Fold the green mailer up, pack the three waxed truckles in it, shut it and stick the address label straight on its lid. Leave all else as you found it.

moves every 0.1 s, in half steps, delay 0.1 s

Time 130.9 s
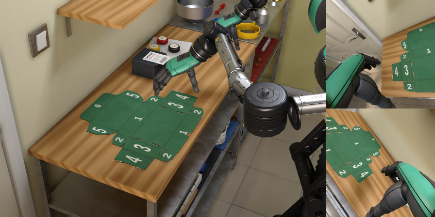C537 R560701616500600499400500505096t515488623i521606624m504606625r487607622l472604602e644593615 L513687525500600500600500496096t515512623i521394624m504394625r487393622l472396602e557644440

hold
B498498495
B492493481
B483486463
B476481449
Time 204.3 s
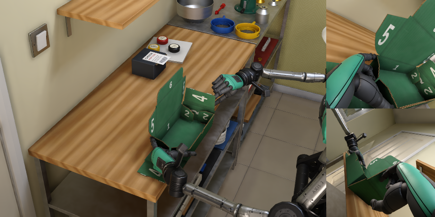C537 R552740583427559466468426440030t515515624i515577626m507543575r490540566l479539560e676731613 L511749529541533585590503456096t523534611i523376615m506456574r491460565l481462557e583727432

R478504481469478492500
R481502483476482494500i500502500
R478502475486490496500
R476504467495498497500e479504493
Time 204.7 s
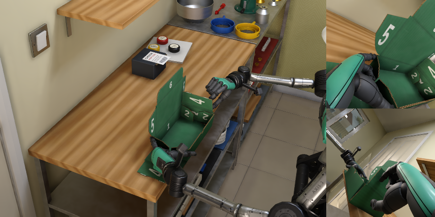C537 R548739577437552443474416453030t515515624i515578626m507543575r490540566l479539560e665735609 L511749529541533585590503456096t523534611i523376615m506456574r491460565l481462557e583727432

R475504463503500497500i500503500e484498501
R473504464509500493500e479494508
R475506472517498487500i500504500e478480525
R481506483526498482500
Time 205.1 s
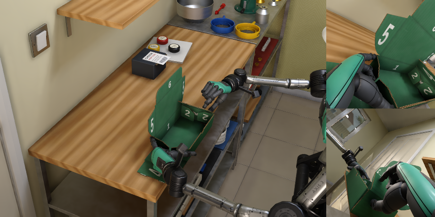C537 R544740570439556444471418450032t515514624i515579625m507543575r490540566l479539560e661735609 L511749529541533585590503456096t523534611i523376615m506456574r491460565l481462557e583727433

R484510488529496479500t500502500i500501500
R485514490529496477500t500507500i500494500m500500499r500500499l500500499
R483516492527496478500t501509499i501491499m500500497r500500497l500500498
R483518492527496478500
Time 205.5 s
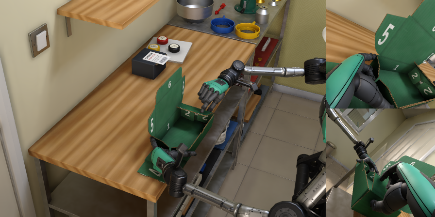C537 R543741569451575456462436434032t515514624i515579625m507543574r490540566l479539559e656727618 L511749529541533585590503456096t523534611i523376615m506456574r491460565l481462557e583727433

R483520492526496476500m500500497r500500497l500500498
R483520492528496475500m500500497r500500497l500501498
R483518492528496475500m500500497l500501498
R486516494526496476500t500506500i500497500m500500497r500501497l500501498
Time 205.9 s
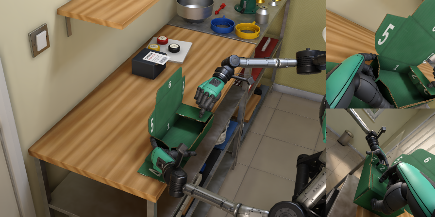C537 R542743568466590471455458421028t516516624i516574624m507543570r490540562l479539556e647719623 L511749529541533585590503456096t523534611i523376615m506456574r491460565l481462557e583727433

R486516496526498476500t499504500i499501501m500500497l500501498
R487516498526498476500t499503500i499503501m500501498
R487514499523500479500t499501500i500503500m500501500
R490512501520500482500i500502500m500500502r500500501l501499501
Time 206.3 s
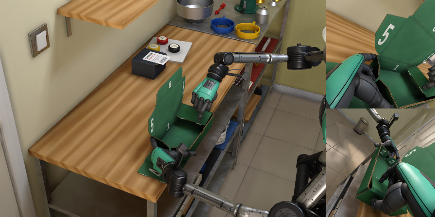C537 R541746568483598489451482415028t516516624i515575625m507544567r490541560l478541554e637714622 L511749529541533585590503456096t523534611i523376615m506456574r491460565l481462557e583727433

R492508502512500490500t499500500m500500503r500500502l501499502
R494506502505500496500i500501500m500500503r500500503
Rt500499500i500501500l500500502
R494504502m500500502r500500502
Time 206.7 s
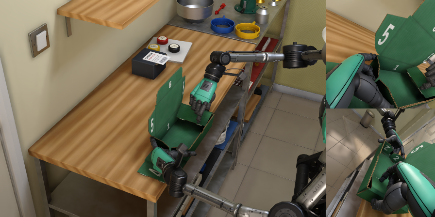C537 R541746568489599496450491414029t515516624i515577625m507544570r490541562l479540556e632712621 L511749529541533585590503456096t523534612i523376615m506456574r491460565l481462557e583727433

Rt500502500i500498500l500500502
R494504502501500498500t500506500i500494500l500500501
R494506502503500495500t500507500i500493500
R495506504507498494500t500507500i501493500r500500499l500500499
R495506505507498494500t500507499i501493499m500500499
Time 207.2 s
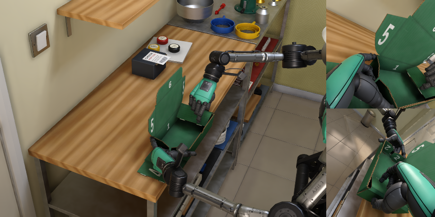C537 R541747568491600497451493413026t515519624i515575625m507544571r490541564l479540558e631712621 L511749529541533585590503456096t523534611i523376615m506456574r491460565l481462557e583727433

R495506504507500494500t500507499i501492499
R497506503509500493500
R497506503509498493500
R497506503509498493500t500505499i501494499
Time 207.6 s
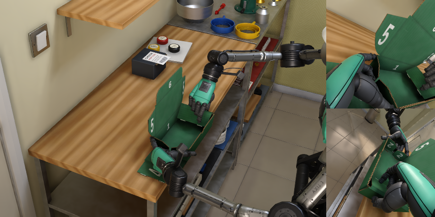C537 R541747569495600503451501413020t515523624i515572625m507544571r491541563l479540557e629711620 L511749529541533585590503456096t523534612i523376615m506456574r491460565l481462557e583727433

R495506504509498493500i501493499
R495506505507498494500m500500499r499500499l500500499
R497506505507498494500
R497506505509500493500t499503500i500494499
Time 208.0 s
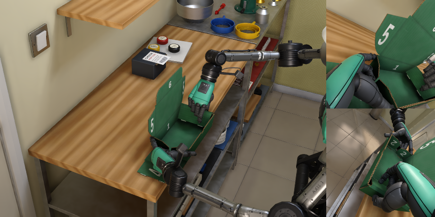C537 R541748570499600509453507412017t516525623i516570625m507544570r490541562l478540556e626710619 L511749529541533585590503456096t523534611i523376615m506456574r491460565l481462557e583727433

R495506504507500494500i500494499
R497506503505498495500t500503500
R497504503503498497500t500504500
hold
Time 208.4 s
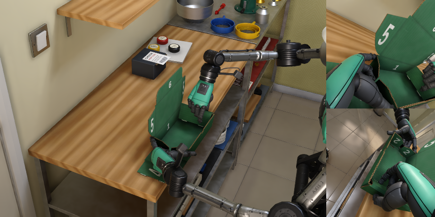C537 R542748570503599513454513412014t515528623i515569625m507544570r490541562l478540556e624709618 L511749529541533585590503456096t523534611i523376615m506456574r491460565l481462557e583727433

Ri501494499m500500501
Rt500503499i501492499
Rt500505499i501491499m500500499
Rt501507498i501491498m500500498r500501498l501500499
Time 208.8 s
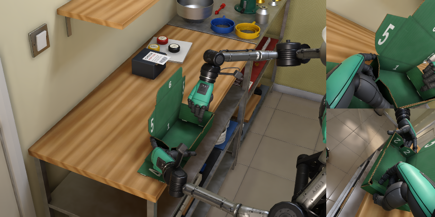C537 R542748570503599514454513412012t515529624i516567625m507544570r490541562l478540556e624709618 L511749529541533585590503456096t523534612i523376615m506456574r491460565l481462557e583727433

Rt501508498i501490498m500500497l501501498
Rt501510498i501490498m500500497r500501498
Rt501511498i501491498r500501498l500501498
Rt501513497i501490497m500501498r500501498
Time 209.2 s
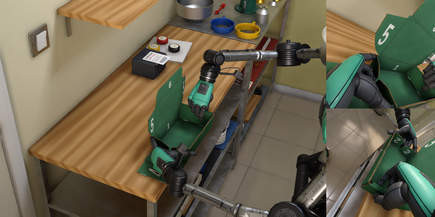C537 R542748571503599514454514412007t516531623i516562624m507544567r490542560l479541554e624709618 L511749529541533585590503456096t523534611i523376615m506456574r491460565l481462557e583727433

Rt501514496i501489497r500501498l500500498
Rt501515495i501489496
Rt501517495i501489497
R494502500494500502500t502518494i502490497
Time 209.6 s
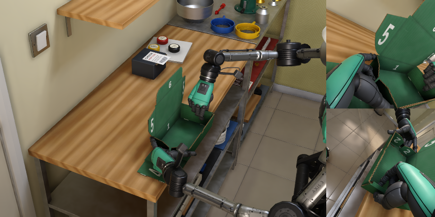C537 R542748571503599514454514412003t516533623i516557623m507545565r490543558l478541552e624708619 L511749529541533585590503456096t523534611i523376615m506456574r491460565l481462557e583727433

R496502501485500506500t502519494i502490497r500500501l501500501e518504513
R497502503476500511500t502521492i502489496m500500501
R497504503469500515500t502521492i502489496r500499501
R497504503466500518500t502522492i502487495
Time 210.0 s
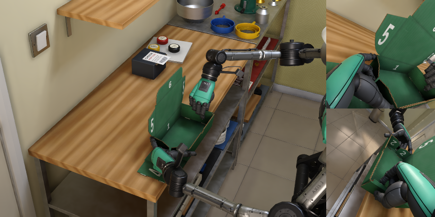C537 R542748572497600502453500412000t516536623i517555623m507545565r490542559l479541553e628710621 L511749529541533585590503456096t523534611i523376615m506456574r491460565l481462557e583727432

R499504502466500518500t502522491i502486494
R499504502465500516500t502522491i502484493
R496504501465500516500t503522491i503482492r500500499
R496504501467500516500t503523490i504481491m500500499
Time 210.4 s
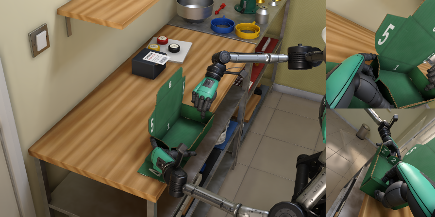C537 R543748572484596477455472415000t516537623i516556624m507545566r490542559l479541553e638715623 L511749529541533585590503456096t523534611i523376615m506456574r491460565l481462557e583727432

R496504499471500515500t503524489i503480490
R495504497478500510500i503478489r500501499l500500499
Rt504525488i505477488
Ri505475487
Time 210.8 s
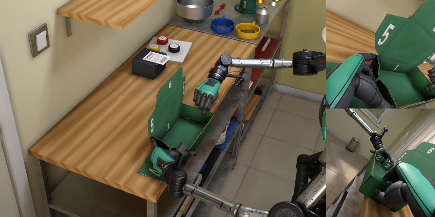C537 R543748573475589461458454422000t515538622i516557624m507545565r490542558l479541553e643720621 L511749529541533585590503456096t523534611i523376615m506456574r491460565l481462557e583727432

hold
Rt504527488i505474486m500500499r500500499l500501499
R490502495502498499500t504524489i505476487m500500498 L505524503i500506504l498500502
R490502493512498492500t503521492i504479490 L505510503
R491502490523500487500t502518493i503482492r499501499 L498498492
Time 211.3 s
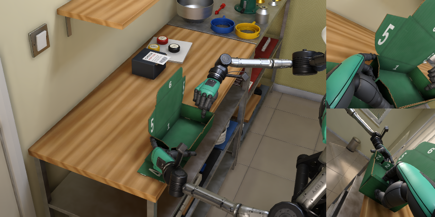C537 R543748573477590463458457420000t516538622i516556624m507545564r490543557l478542551e643720621 L511749529541533585590502456096t522534612i523375614m506456574r491460566l480462557e583727432

R490502488531500485500t502516494i503484493 L489492476
R493504490534500482500t502514495i502486494 L482486459498508501500i502506504
R496506493536500481500i502486494 L479478448488514510500t502499501e477466486
R498508492534500482500t502513496i502488495 L477468440478522517500i500501500
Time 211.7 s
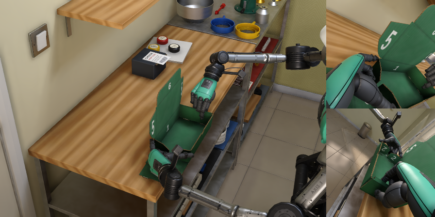C537 R541748572489598485454482413000t515538622i516556624m507545563r489543556l478542551e636715622 L508747522545535583588501452096t524532613i523382619m506456574r490460566l479462559e582725431

R498510494531502483500 L479464433466530526500
R499514496523502487500t503513495i502490496 L481462433461536530500
R500522500512500492500 L483460434461536530500i500499500
R501530502t503513495 L486466444466530526500
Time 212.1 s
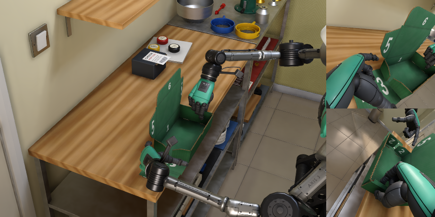C537 R541748571498600505453504412000t516537623i517555623m507545563r489543556l478542551e628710621 L504739507551562559574503433096t525531614i523383619m506456574r490460566l479462559e574714427

R502534501i501491497 L489478462474522520500
R502538501501500498500t502512496 L492488479484514511500
R502542501t501512496i502490496
R503544503
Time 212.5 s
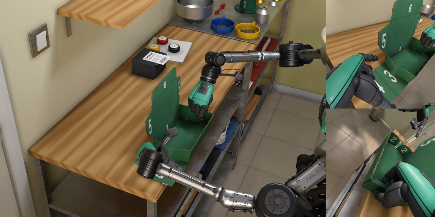C537 R541750571498600506453504412000t516535623i517555623m507546560r489543556l478542551e628710620 L503735499549577541564500423096t526531614i523382619m506456574r490460566l479462559e570706427

hold
L497502503
R505538505
hold
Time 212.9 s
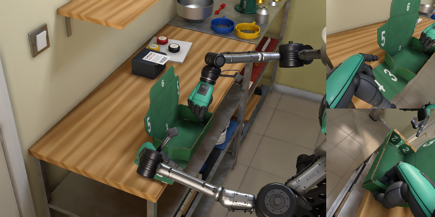C537 R541751571498600506453504412000t516534623i518553622m507545558r489543556l478542551e627710620 L503735499550577541564500423096t526531614i523382619m506456574r490460566l479462559e569706428

hold
hold
hold
hold
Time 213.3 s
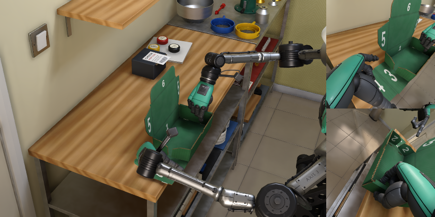C537 R541751571498600506453505412000t516534623i518553622m507545558r489543556l478542551e627711620 L503735499550577541564500423096t526531614i523382619m506456574r490460566l479462559e569706428

L495502504
hold
L497502503500500500500
hold
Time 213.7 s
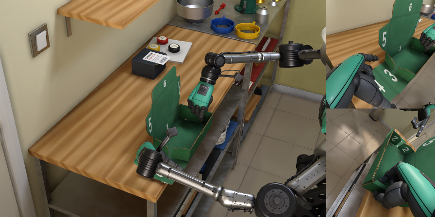C537 R541751571498600506453505412000t516534623i518553622m507545558r489543556l478542551e627711620 L503735499550577541564500423096t526531614i523382619m506456574r490460566l479462559e569706428

R505534505t500511497i500494498m500500502 L499502502499500502500t489479510i492515506l500499501
R505516505t500504499i500498499 L504504499496506509500t489473511i492520507
R505498505t500499500i500501500m500500501e502492508 L511504495491512519500t492473508i494521505
R503494503i501501500 L524502491483520536500t498483503
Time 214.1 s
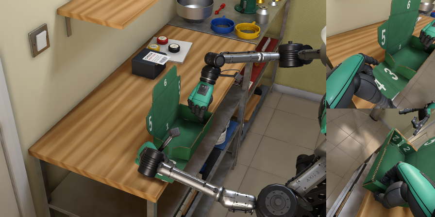C537 R541751571499600506453505412001t515534624i517554623m507545559r489543556l478542551e627710620 L503736498547580538562502421069t516511623i516398625m506456574r490460566l478461559e570706427

R502492501t501498500i501501500 L539502485477528552500t500489501i500510500
R502478499497498505500t500498500i500502500 L548502480476534561500i500512500e539474439
R498462499494496508500t500493500i499508501m500499503r500499502l500499501 L550504479474536563500i500513500e542466436
R493444498491494513500t499488500i498516502m500497507r500498506l500500503 L550508479472538564500t500498498i500510500
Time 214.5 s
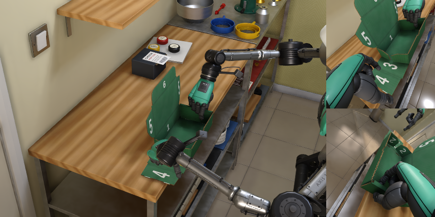C537 R541747571498600505454503411005t516531624i518557623m507545560r489543556l478542551e628709621 L510737494516597516541508409046t515496626i515414625m506456574r490460566l478461560e576703416

R488434495490494515500t499485500i498520502m499498510r500499504l500499504 L550512479474538563500t500492499
R479444485493494512500m499500508r501497504 L544516479479538564500t500490500
R471464471498496509500i499508501m500501507r501498504l501498504 L538526481483540565500t500497500i500504500
R457486452506498507500m500501505r500499505 L524540483493544564500t500487499i501516498m500500498r500500498l501500498
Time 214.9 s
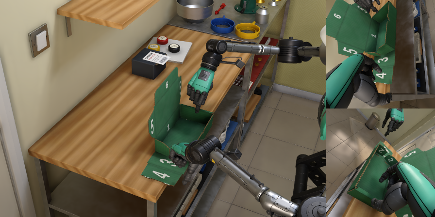C537 R537735569488599499458494409029t515516624i516577625m506543570r490540562l478541555e627707622 L518740489469595500511503401035t515489624i515421625m506456574r490460566l478461560e587694403

R448502440510500505500l501499503 L510548485502546560500t500497500i499500500m500501500r500500499l501500500
R459512449509500504500t501499501i500501500 L501542487505536546500t500499500i500498500m500500501r500500501
R475520472l500500502 L499530490503526532500t500502500i500491501m500500501r500500501l500500501
R485522484502500501500l500500501 L500522494503522526500i500496500
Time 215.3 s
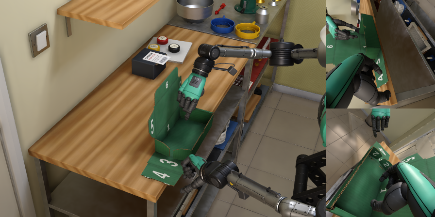C537 R528736559485599505459498409032t515514624i515579626m506544574r490540566l479539559e617706614 L519748486436576514480501402029t515485624i515425625m506457574r490460566l479461559e595684396

R488522487502500501500 L501522496503520526500
R490524486502500501500 L498528494503520526500
R493530491502502501500 L496534493503520526500
R496532495 L495538495503520526500e515552502
